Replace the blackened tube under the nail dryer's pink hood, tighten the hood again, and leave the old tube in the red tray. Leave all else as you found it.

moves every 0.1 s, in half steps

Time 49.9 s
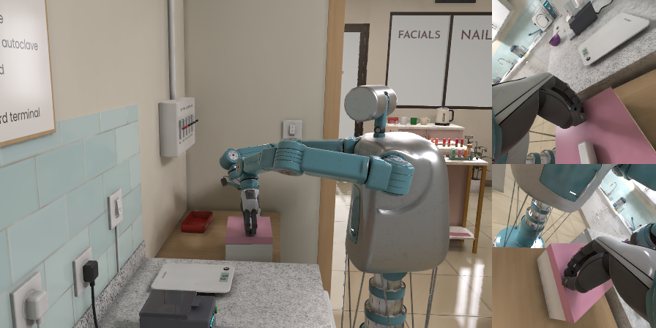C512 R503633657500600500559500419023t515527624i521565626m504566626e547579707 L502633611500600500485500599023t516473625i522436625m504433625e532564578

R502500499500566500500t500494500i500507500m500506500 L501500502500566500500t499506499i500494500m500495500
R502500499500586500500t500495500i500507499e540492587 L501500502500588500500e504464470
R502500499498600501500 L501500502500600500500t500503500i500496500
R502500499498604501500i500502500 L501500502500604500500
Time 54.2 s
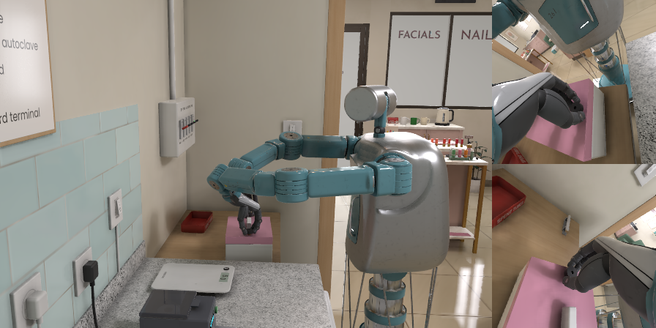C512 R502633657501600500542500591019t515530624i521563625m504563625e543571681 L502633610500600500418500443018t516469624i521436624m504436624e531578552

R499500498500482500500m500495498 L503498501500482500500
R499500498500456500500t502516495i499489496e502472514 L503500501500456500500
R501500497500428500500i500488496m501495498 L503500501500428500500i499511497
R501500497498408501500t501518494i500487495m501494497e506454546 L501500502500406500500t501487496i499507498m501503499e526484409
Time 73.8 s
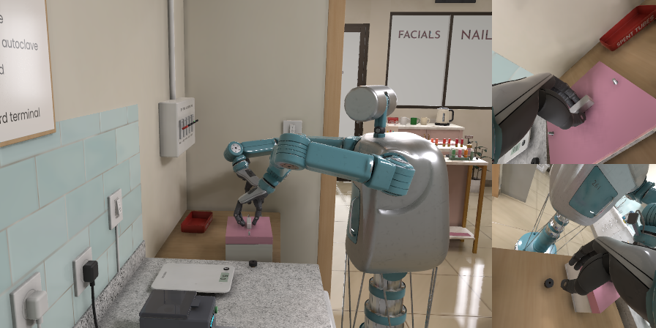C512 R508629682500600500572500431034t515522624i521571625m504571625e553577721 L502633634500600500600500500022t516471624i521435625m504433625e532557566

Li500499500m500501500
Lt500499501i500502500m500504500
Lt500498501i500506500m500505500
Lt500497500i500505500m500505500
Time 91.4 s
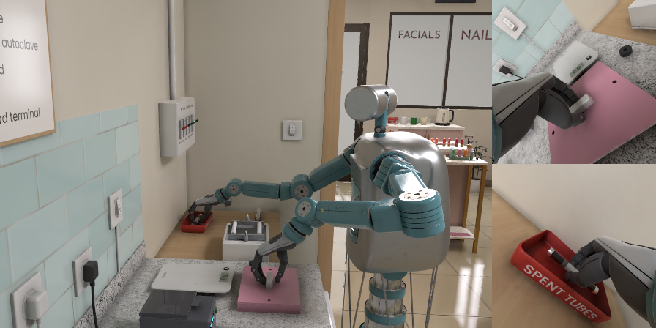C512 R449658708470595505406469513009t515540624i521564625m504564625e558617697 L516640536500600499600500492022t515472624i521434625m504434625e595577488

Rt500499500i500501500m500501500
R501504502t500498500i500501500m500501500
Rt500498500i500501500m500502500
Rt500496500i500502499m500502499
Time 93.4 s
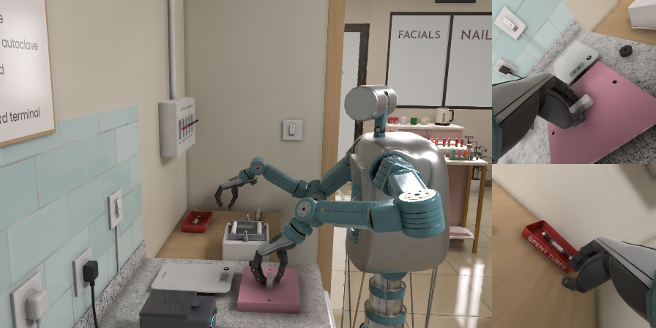C512 R481643719483599502402483511024t515528624i521566626m504566625e578629716 L516640536500600499600500492023t515472624i521434625m504434625e596578488

R601500537499498483500
R601500537500498485500
R600502535498498486500
R600502535497496484500
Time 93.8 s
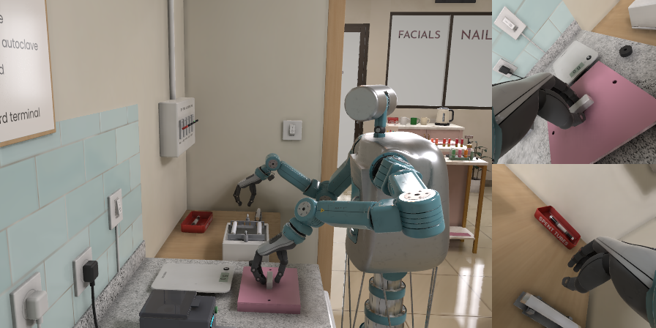C512 R502643727493600501401493510024t515527624i521566626m504566625e592632724 L516640536500600499600500492023t515472624i521434625m504434625e596578488

R582512530499498487500
R553528520498498492500
R527532510
R509518505 L498500501
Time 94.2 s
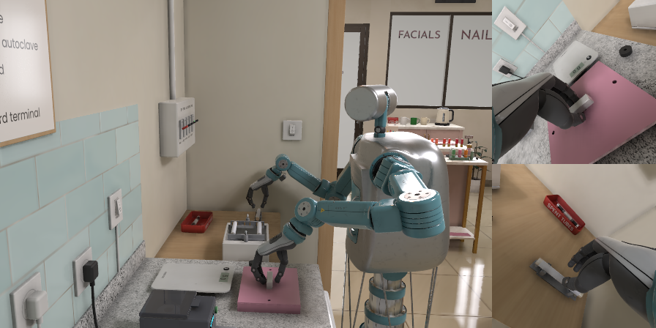C512 R514648731499600500400499508024t515527624i521566626m504566625e602633727 L516640536500600499600500492023t515472624i521434625m504434625e596578488

hold
hold
hold
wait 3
R500514500t500498500i500501499m500502500
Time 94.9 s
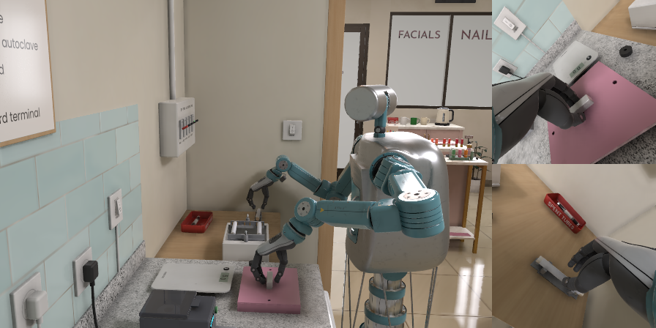C512 R515648731500600500400500508024t515527624i521566626m504566625e602633727 L516640536500600499600500492023t515472624i521434625m504434625e595578488

R500530500502500499500
R501538497i500501500
R501534497
R502520499500502500500
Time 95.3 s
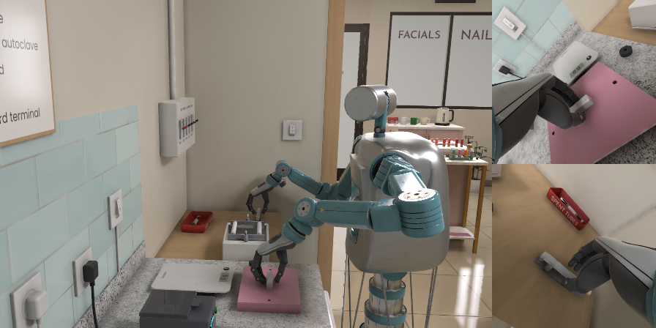C512 R515655731500600500400500508027t515526624i521568625m504568625e604635726 L516640536500600499600500492023t515472624i521434625m504434625e595578488

R500508500
hold
hold
hold
Rt500505500i500494500m500496501
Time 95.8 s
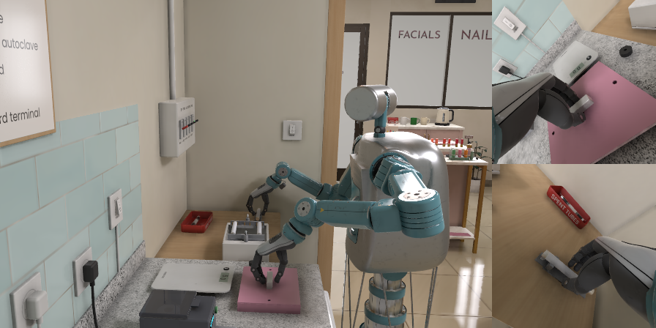C512 R515656731500600500400500509027t515526624i521567626m504568625e605635725 L516640536500600499600500492023t515472624i521434625m504434625e595578488

hold
Rt500505500i500494500m500495500
Rt500504500i500494500m500494500
Rt500504500i500494500m500494500
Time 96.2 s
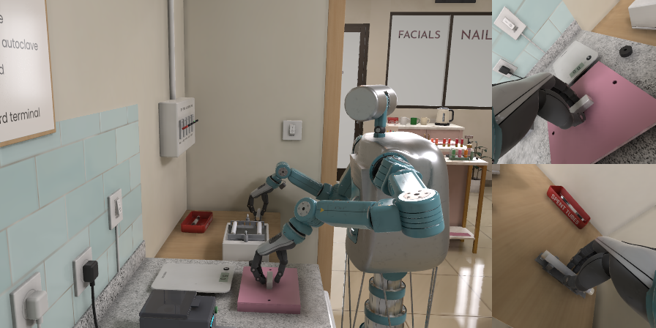C512 R515656731500600500400500509014t515531624i521560626m504561626e605635725 L516640536500600499600500492023t515472624i521434625m504434625e595578488

Rt500504500m500494500
Rt500499500i500499499
Rt501506498i500494498m501498499
Rt501513496i499490497m501497498
Rt502517495i499488496m501495497
R500490500
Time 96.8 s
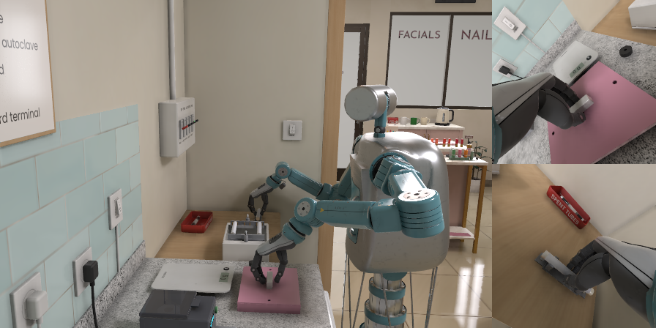C512 R515656731500600500400500509011t515533624i521558626m504559626e605635725 L516640536500600499600500492023t515472624i521434625m504434625e595578488

R500474500i499487495m500494497
R497452495t501516495
R492430482500498500500i499488496m500495498
R483428457
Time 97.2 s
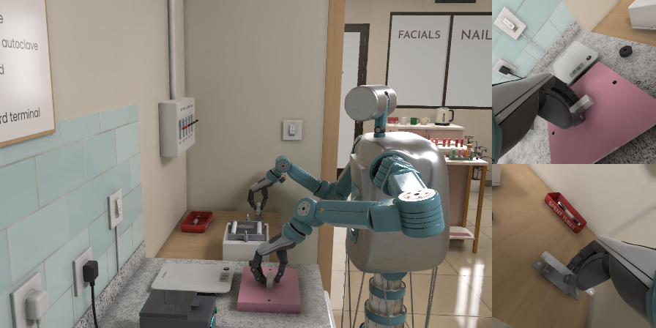C512 R514647729500600500400500508010t515533624i521557626m504558625e601633727 L516640536500600499600500492023t515472624i521434625m504434625e595578488

R473440431
R468454411
R469460404500498500500e435498459
R474464400
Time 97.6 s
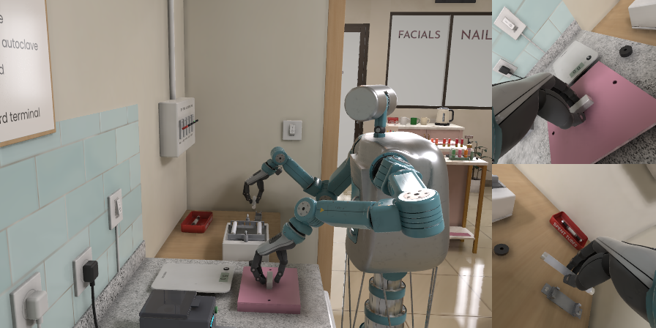C512 R508636713500600501400500508010t515533624i521557626m504559625e588631722 L516640536500600499600500492023t515472624i521434625m504434625e595578488

R479466397
R485468397498498501500
R489472395
R491476394499498498500
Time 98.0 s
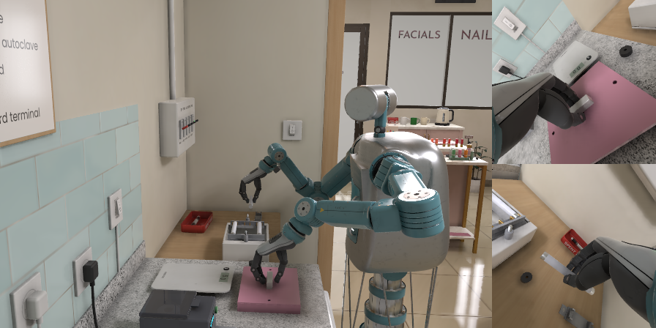C512 R505629691500600500400500507010t515533624i521557626m504559625e577630712 L516640536500600499600500492023t515472624i521434625m504434625e595577488

R491482394
R493490393
R492498391e466484459
R491502390498498501500e463472477
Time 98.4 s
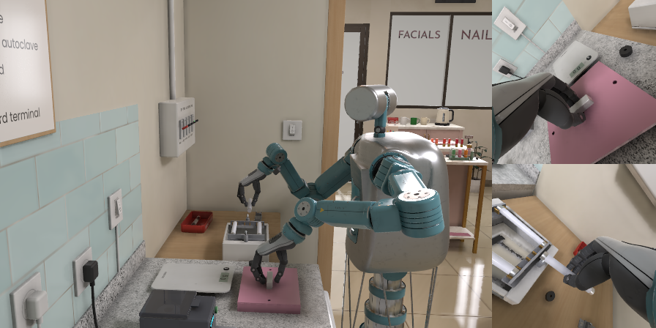C512 R503627669501600500400501506010t515533624i521557626m504559625e568628701 L516640536500600499600500492023t515472624i521434625m504434625e595577488

R492504391e458464486
R493506393e456460481
R491506394t503517494e455454474
R493506404e460454470
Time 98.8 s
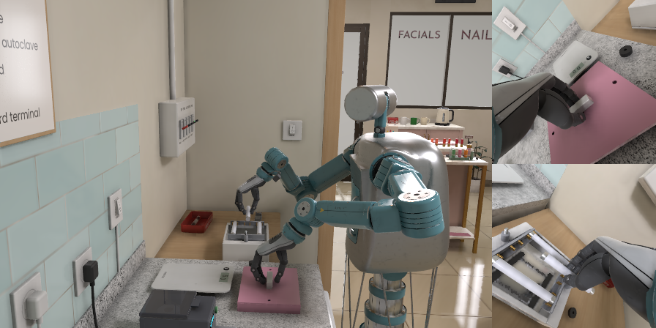C512 R501628647501600500400500505010t515533624i521557626m504559625e559619697 L516640536500600499600500492023t515472624i521434625m504434625e595578488

R495504423500498500500e470462472
R497502451e482476480
Re491490491
R500500496498500501500
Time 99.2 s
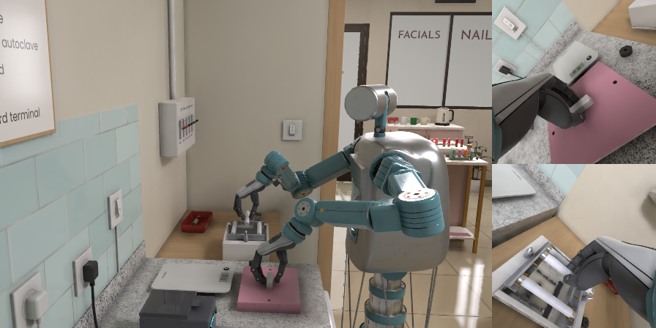C512 R500629635501600501400500505010t515533624i521557626m504559625e554614692 L516640536500600499600500492023t515472624i521434625m504434625e595577488

hold
hold
hold
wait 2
R498516501504500500500e497494508
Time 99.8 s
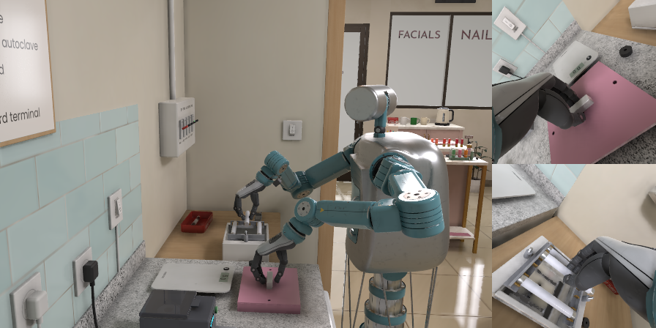C512 R500629635500600500400500505010t515533624i521557626m504559625e555614692 L516640536500600499600500492023t515472624i521434625m504434625e595578488

R499532503506500499500e496490515
R499536503506500499500e499492516
R500530500e501496511
R500518496e498494505
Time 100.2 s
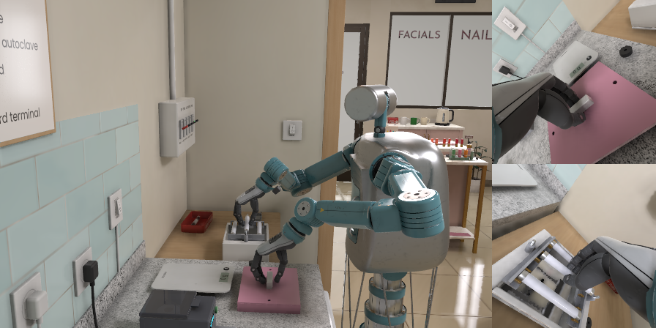C512 R500635636500600504400500505010t515533624i521557626m504559625e554613695 L516640536500600499600500492023t515472624i521434625m504434625e595578488

R499510494e495492504
R498506496496500500500
R500508500494500501500
R502510504489500501500
